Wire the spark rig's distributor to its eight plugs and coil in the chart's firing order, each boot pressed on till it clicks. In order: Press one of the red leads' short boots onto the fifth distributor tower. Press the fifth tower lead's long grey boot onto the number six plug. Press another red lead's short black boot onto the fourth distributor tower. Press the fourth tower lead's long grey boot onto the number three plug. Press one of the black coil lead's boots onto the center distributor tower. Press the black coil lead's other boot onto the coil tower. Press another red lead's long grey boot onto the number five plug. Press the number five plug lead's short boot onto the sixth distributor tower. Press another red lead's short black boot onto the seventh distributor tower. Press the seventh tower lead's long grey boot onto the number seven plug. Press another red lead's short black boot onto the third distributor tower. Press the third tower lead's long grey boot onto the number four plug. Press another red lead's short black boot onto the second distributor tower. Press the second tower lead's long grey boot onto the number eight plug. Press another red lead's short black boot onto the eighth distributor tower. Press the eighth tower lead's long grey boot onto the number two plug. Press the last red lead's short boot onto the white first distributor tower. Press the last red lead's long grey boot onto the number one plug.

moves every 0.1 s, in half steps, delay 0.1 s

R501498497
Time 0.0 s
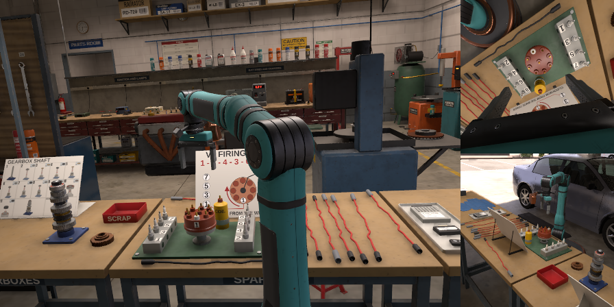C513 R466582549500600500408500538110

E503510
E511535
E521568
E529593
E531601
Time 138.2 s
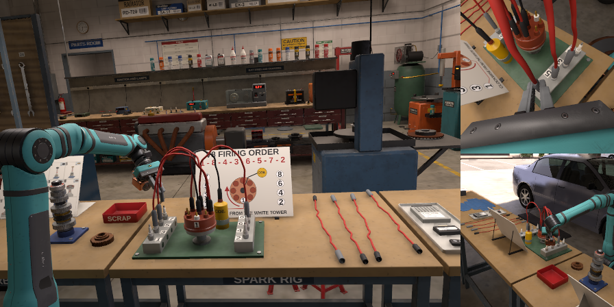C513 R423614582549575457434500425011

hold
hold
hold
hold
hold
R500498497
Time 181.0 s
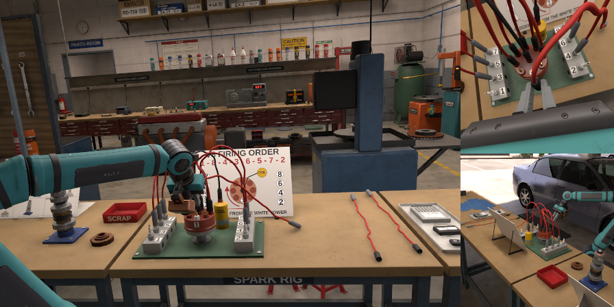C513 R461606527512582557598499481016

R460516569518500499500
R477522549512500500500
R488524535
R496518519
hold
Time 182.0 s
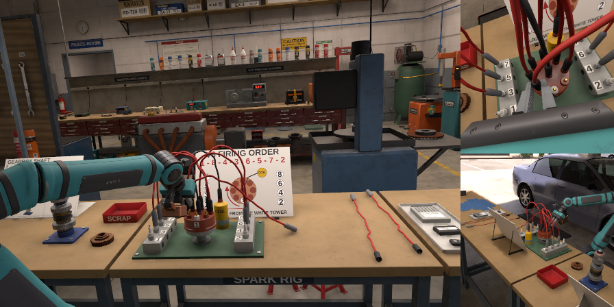C513 R454611541512575565598500481016

R502500500
hold
hold
hold
hold
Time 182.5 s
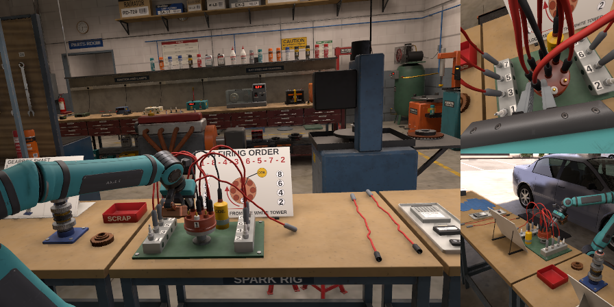C513 R454611541512575565598500481016

hold
hold
R502504498504500499500
R502512498
R500522498504500499500
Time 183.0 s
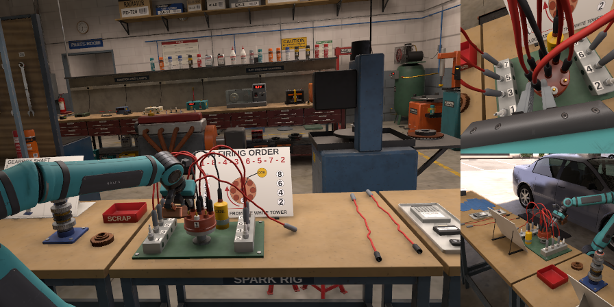C513 R454612541513575565598500481016

R500528498
R500530498
R500526498
R500524498
R500518500
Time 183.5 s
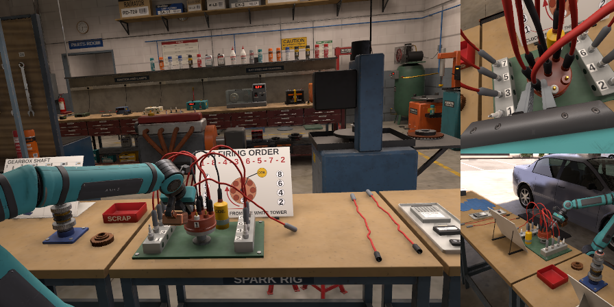C513 R454617541513573567598500481016

R500504498
R500498498
R500496498
hold
hold
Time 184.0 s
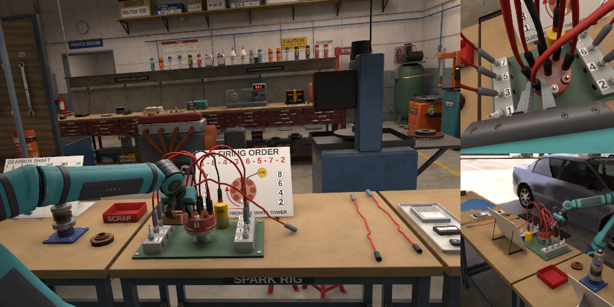C513 R454617541513574566598500481016

R500496498500500500510
R500496498500500500509
hold
hold
R499494496
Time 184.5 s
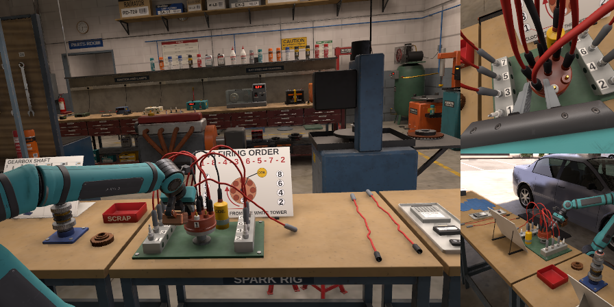C513 R454617541513574566598500481025

R498484488
R495472476
R493462465
R498454458498496500500
R507448454496490499500
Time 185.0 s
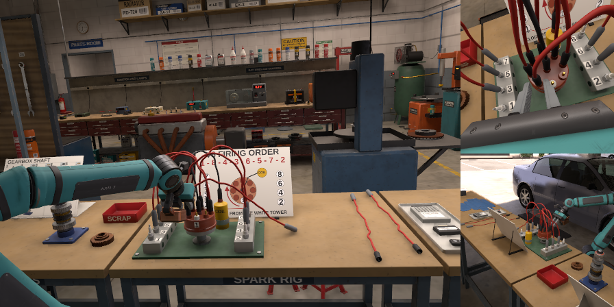C513 R453612536513574566598500481025

R522452455492480500500
R540462461488470500500
R557472470484462500513
R568480478482458500500
R572486482482456496500
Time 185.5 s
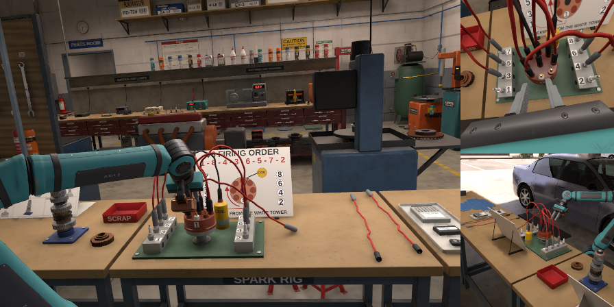C513 R461603527500579561600499501038

R575488483482456495500
R578486485485456494500
R582484485485456495500
R584484487485456494500
R584484488485456493500
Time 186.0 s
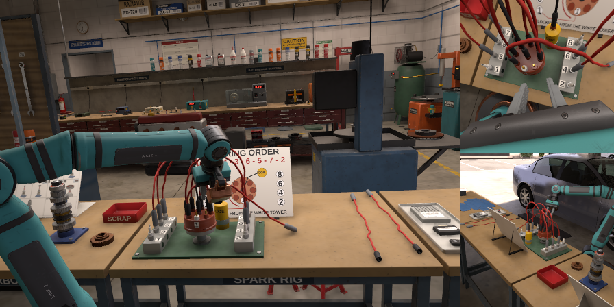C513 R478599524484586548594497535038

R583486493487456490500
R581488499488458489500
R580490506488458488500
R577492512486458488500
R576494517487458487500
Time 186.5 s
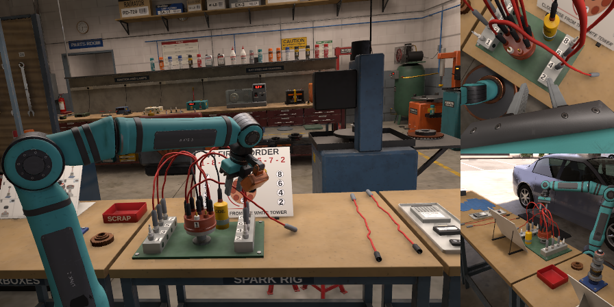C513 R497597524478592532576496565038

R576498521489458485500
R576500525491458484500
R574502530493458482500
R574506535494458482500
R575508538495458480500
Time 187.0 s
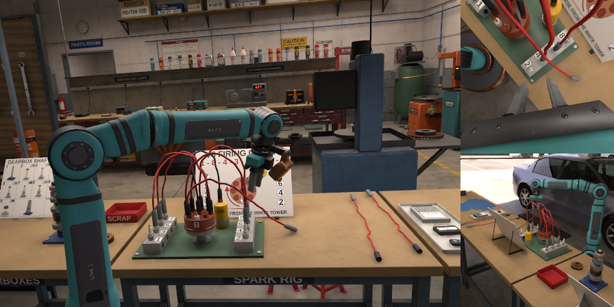C513 R515597529481597517549495587038

R573512541496458479500
R570514546497458479500
R566514549499460479500
R560516552500460479500
R554516552502460479500
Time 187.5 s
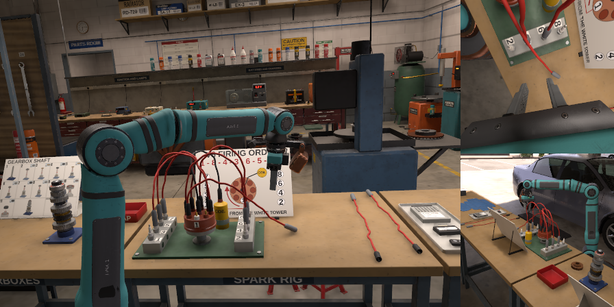C513 R532600540492599509517492598038

R548516554505460477500
R542518555506460477500
R536522558508460478500
R529528554507462480500
R524536548508468483500
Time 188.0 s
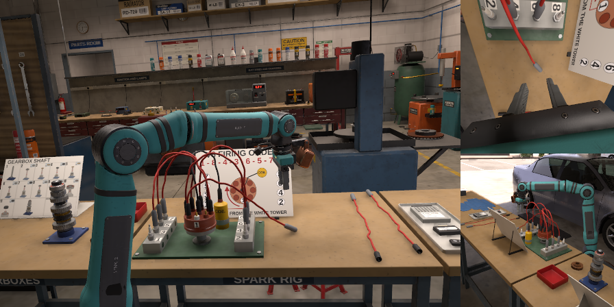C513 R543605553505599512483489598038

R515540536507476487500
R508544525506484491500
R502536513
R501520504
hold
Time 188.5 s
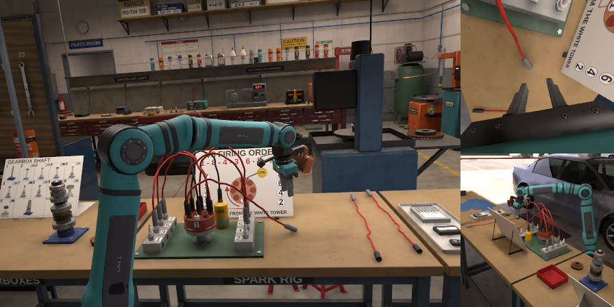C513 R546615560510598517468487594038

R496498499500500500500
hold
hold
R499518491501500496500
R499544485504498495500
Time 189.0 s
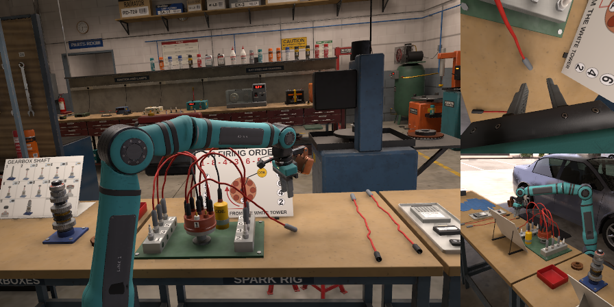C513 R546615560510598517468487594038

R498572482504498495500
R497590484
R498596489501500496500
R497594490
R498578495
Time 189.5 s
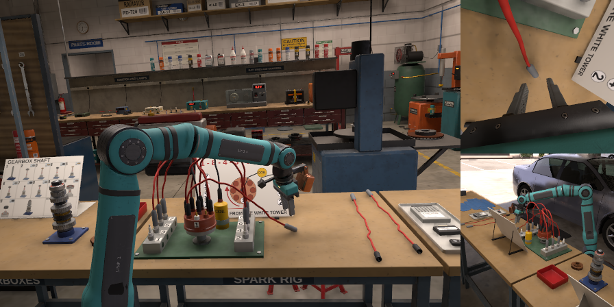C513 R546634556512597519466486593038

R497562497
R499546497
R497534497
R498518499
hold
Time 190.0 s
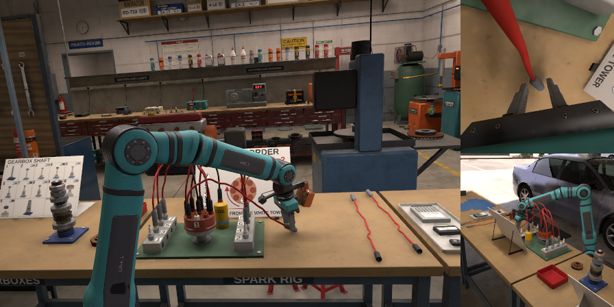C513 R546647556513597519466486593038

hold
R498498499502500501462
hold
hold
hold
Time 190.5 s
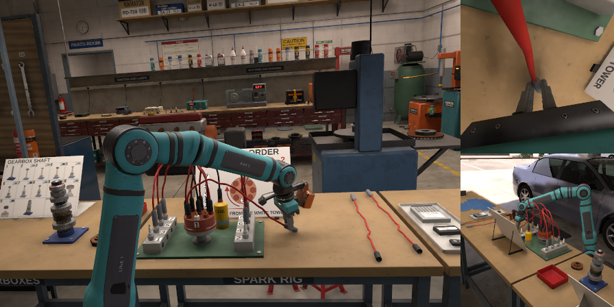C513 R546647556512597520466485593013

hold
hold
R498478499
R498456499497502501500
R500436500492506510500
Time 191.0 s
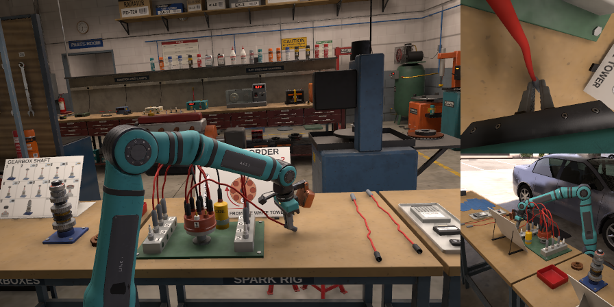C513 R546646556512597520467485593011

R502432501488512517500
R500442506485516526500
R495450511484520533500
R481448516484522537500
R468438521485522538500
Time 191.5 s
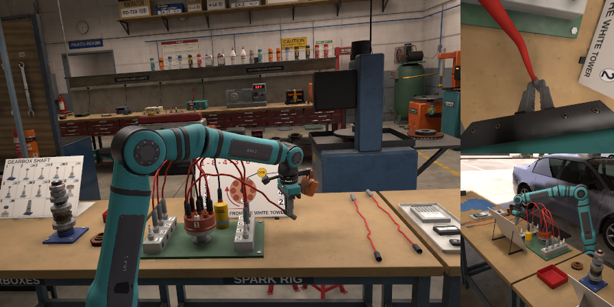C513 R546633557497600510479490597011

R453428524489522539500
R444422526490524539500
R437424527494524540500
R434430530495524540500
R429440537497526540500
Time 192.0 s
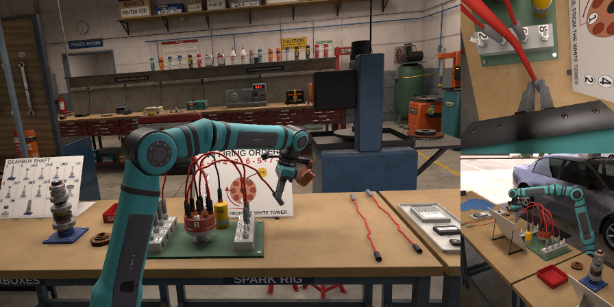C513 R535617563470595505500495600011

R429452541499526540500
R427466545501526540500
R428480540504526540500
R432494529506526538500
R440502514507526535500
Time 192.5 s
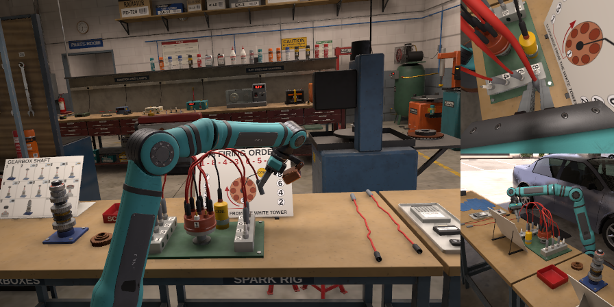C513 R520609572444582514521498598011

R449512502505522530500
R458522497505518524500
R465528496504510513500
R474528498503506508500
R483520500
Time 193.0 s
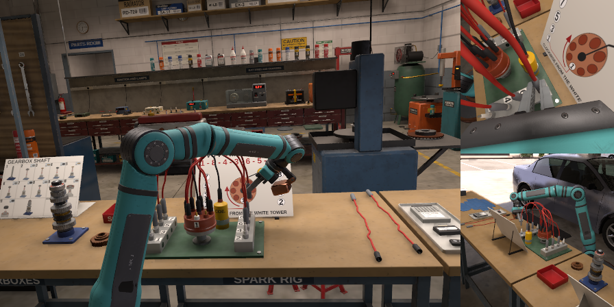C513 R510614573433570525534500594011

hold
hold
hold
hold
hold
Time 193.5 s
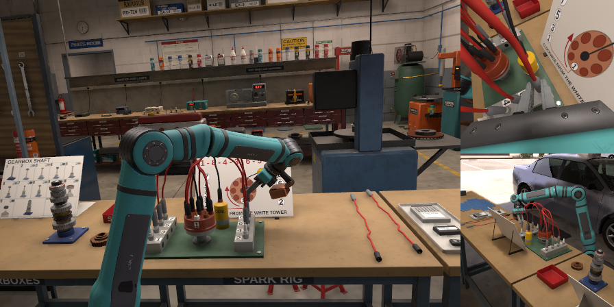C513 R509616573432569526535500594015

hold
R496496500
hold
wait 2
R497504499501500502500
R497512499501500504500
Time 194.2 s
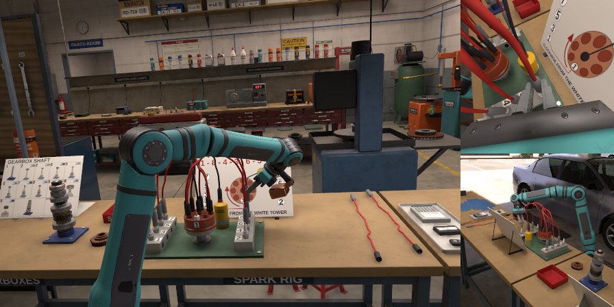C513 R508616573432569526535500594017

R499522498
R499528498
R497534499
R497538499
R497536499
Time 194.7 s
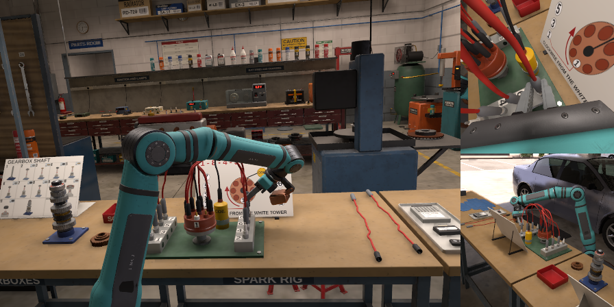C513 R508622573431568526535500594017

R497530499
R497522499
hold
R497502499
R496496500
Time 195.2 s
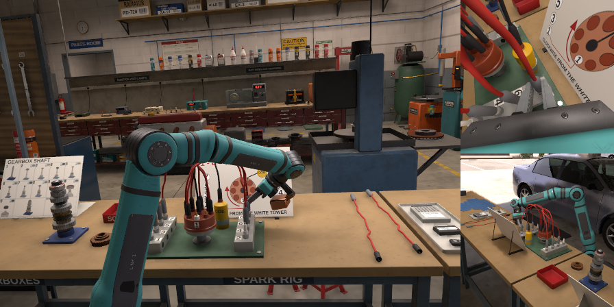C513 R509626573430567526535500594017

R496494500
hold
hold
R497494499501500502510
hold
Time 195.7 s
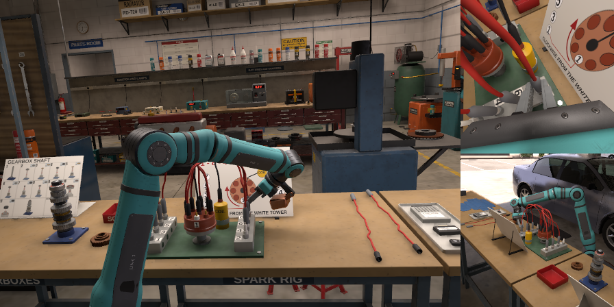C513 R508626573431568526535500594017

hold
hold
R503492497
R511484494
R522474490
R531464486
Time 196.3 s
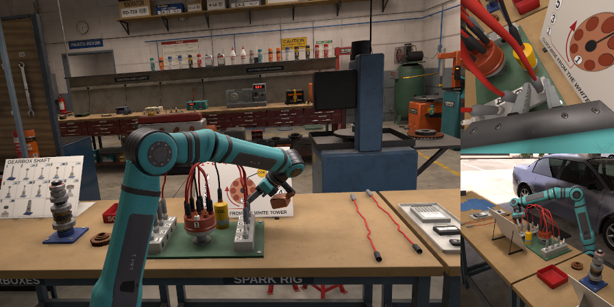C513 R509624573431567526535500594027

R544460481499502496500
R555460477497506493500
R570470471494512485511
R583486465490520476500
R590502462486524471500
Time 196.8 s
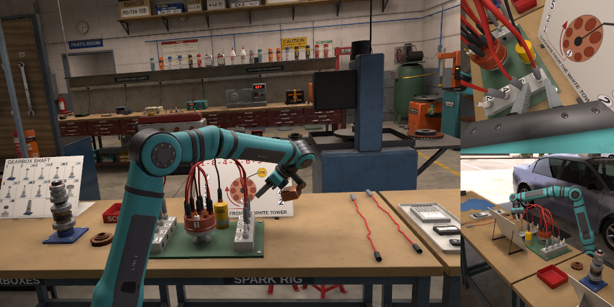C513 R521617568434570527539500592038

R593512462483528468500
R591520463481528467500
R592520460479528466500
R596518457477528467500
R599516456476528468500
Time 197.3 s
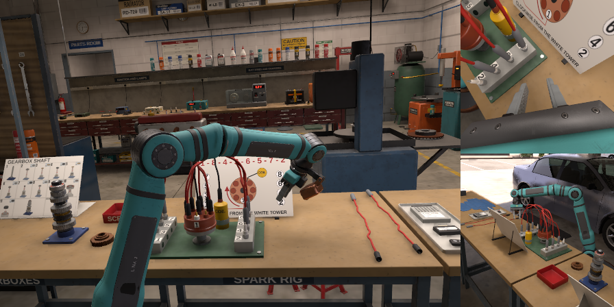C513 R542620560459587528557501582038

R602516453476528468500
R604512453475528469500
R603512450472528472500
R604510451470528473500
R603512451469528474500
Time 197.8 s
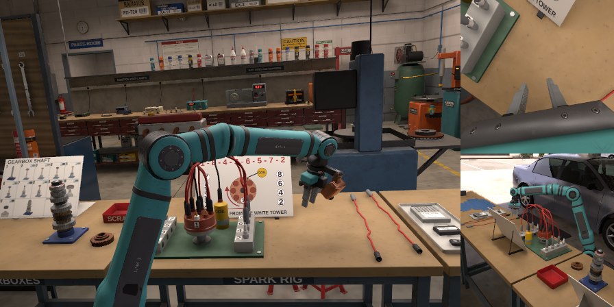C513 R565623549485598516573501568038

R601510449469528474500
R600512449470528477500
R598510447468528480500
R599510449465528480500
R599512449464528482500
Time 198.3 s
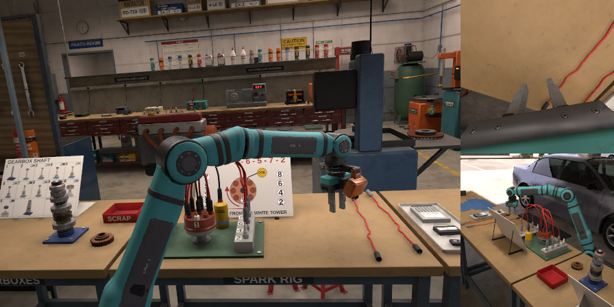C513 R589626538503600494587500550038

R598512447465528482500
R598512446463526485500
R596510446462526487500
R595510450462528488500
R592506450461528490500
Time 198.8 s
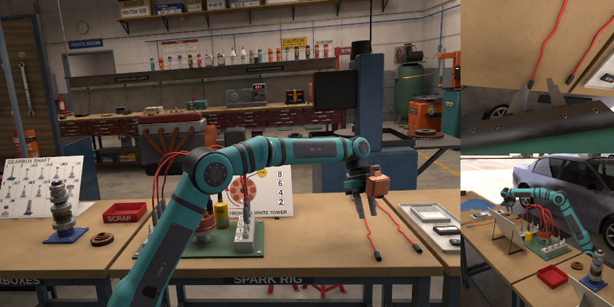C513 R611629526511593465595501530038

R588504449461528491500
R583502451461528491500
R579502453461528493500
R572508459462526497500
R563518465468522499500
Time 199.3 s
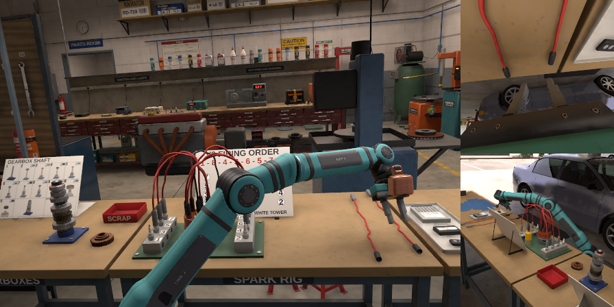C513 R632631515505578438600500509038

R545528474474516499500
R526536482482512500500
R512532490
hold
hold
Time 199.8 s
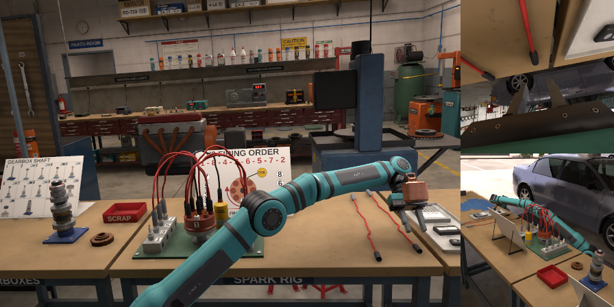C513 R642637510497566425600500496038

hold
R498518500500496500500
R500540498500494500500
R500552498500494500500
R500550498502494498500
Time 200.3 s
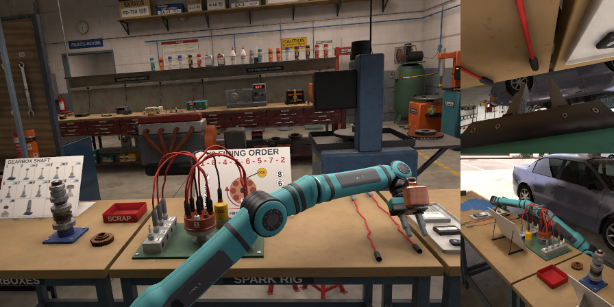C513 R642642510498566425600500498038

R500542500
R498532500
R498518500500500500500
hold
hold
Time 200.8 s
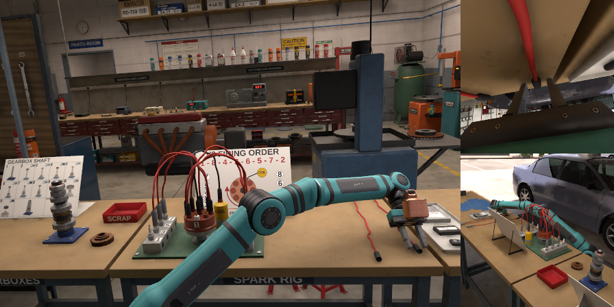C513 R643651510500566425600500500038

R498496498500500500462
hold
hold
hold
hold
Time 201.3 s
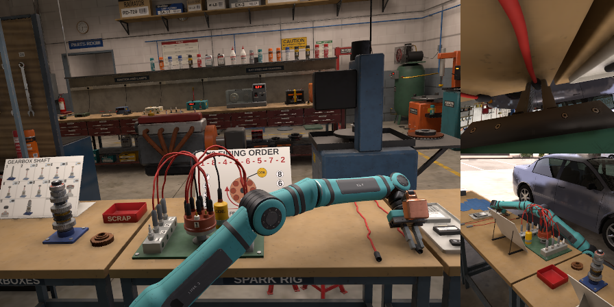C513 R643651510500566425600500500016

hold
R492476500502500500500
R484456498504500500500
R462440496510500500500
R438438494516500500500
R410446494522500498500
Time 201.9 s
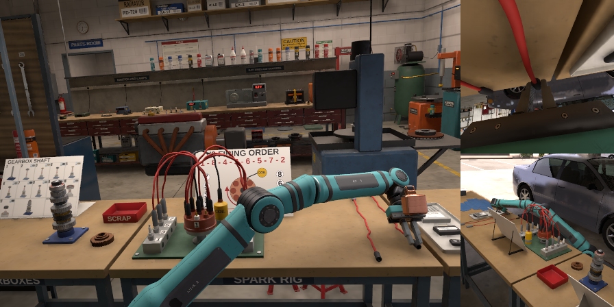C513 R640646510500568426600500500016

R388458494528500498500
R374468494532502500500
R370468495536502502500
R372466498536502502500
R372464498536500500500
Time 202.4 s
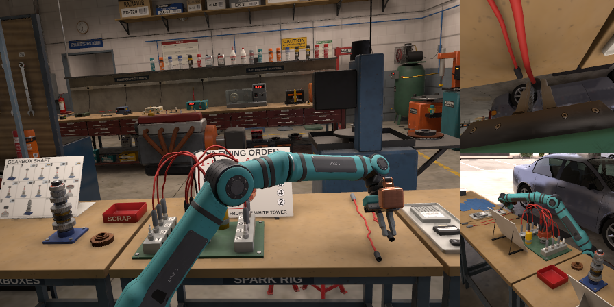C513 R616637508500581442600500500016

R374462498536500500500
R372462500536500500500
R372462502536500500500
R372464506534500500500
R372466506534502502500
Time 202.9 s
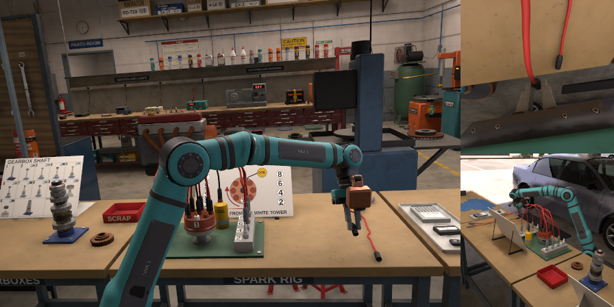C513 R588630508500594466600499500016

R372468508534502502500
R370468509536500502500
R370466512536500500500
R370466513534500500500
R372468515534500500500
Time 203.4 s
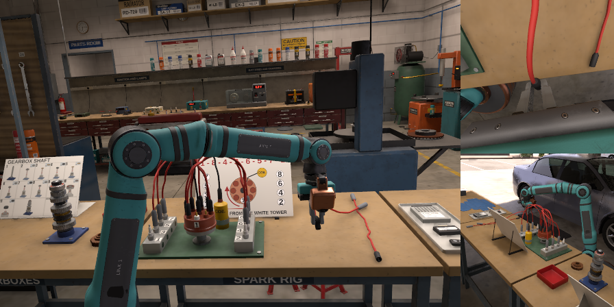C513 R559623510500600492600500499016

R372468518534500502500
R372468522534500502500
R370468524534500499500
R370470526534498499500
R371472530534498499500
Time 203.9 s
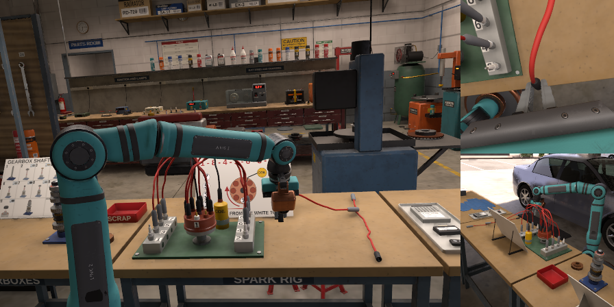C513 R530617515501598518600500498016

R373472532534498501500
R373474536532500502500
R373476540532500500500
R375476546532500499500
R377476548532498499500
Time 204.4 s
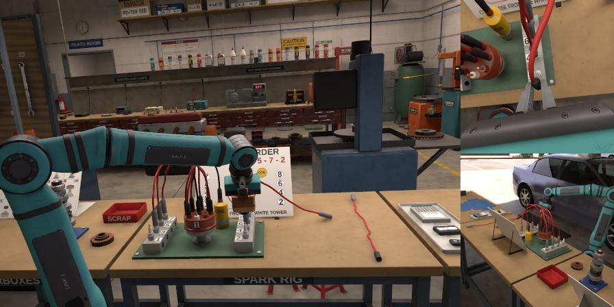C513 R501611522501591542600500498016

R383478550530498499500
R393482550528498499500
R413492546524500502500
R433500541518498502500
R457512533512498500500
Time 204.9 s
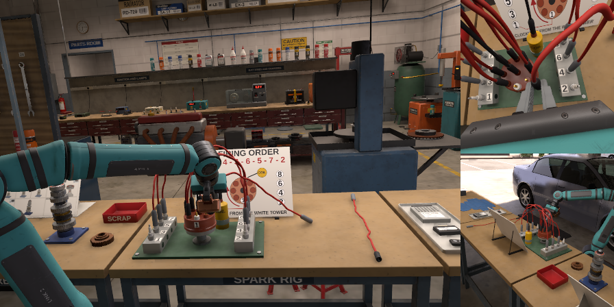C513 R476608534502579561600500498016

R475518526
R488514514504500500500
hold
R498498500
hold
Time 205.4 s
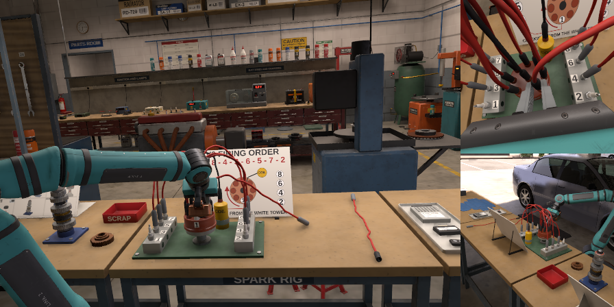C513 R469611539501576565600500498016

hold
hold
hold
hold
R500504498
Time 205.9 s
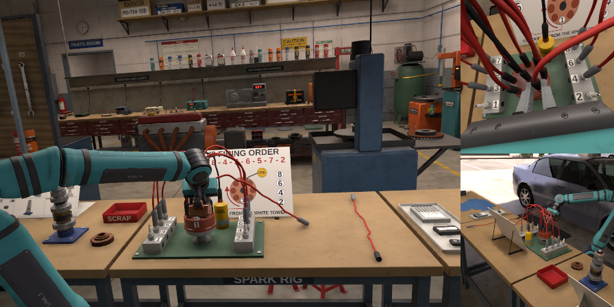C513 R469611539501576565600500498016

R500512498
R500522498498500500500
R500526498
R500530498
R500528498
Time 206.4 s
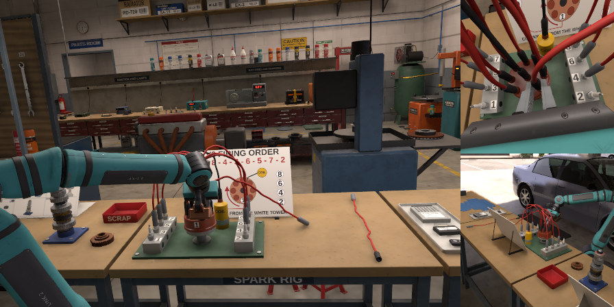C513 R470615539501576565600500498016

R496522498
hold
R496502498
R496496498
R496494498
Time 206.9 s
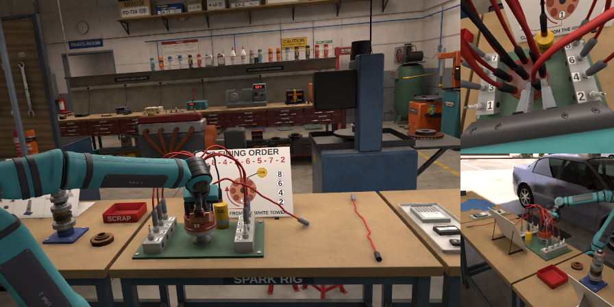C513 R470617539502575566600500498016

hold
hold
R496494498502498500510
R496494498502498500509
hold
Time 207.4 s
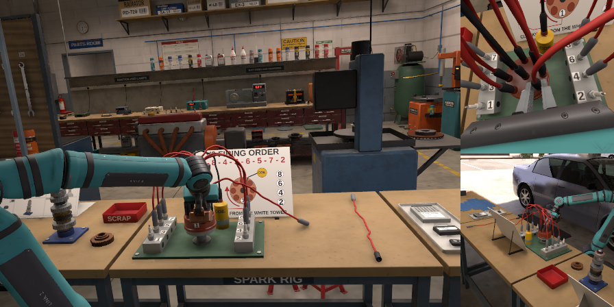C513 R470617539501576565600500498026

R500492494
R500482484
R500468474
R500458464
R506452458498496500500
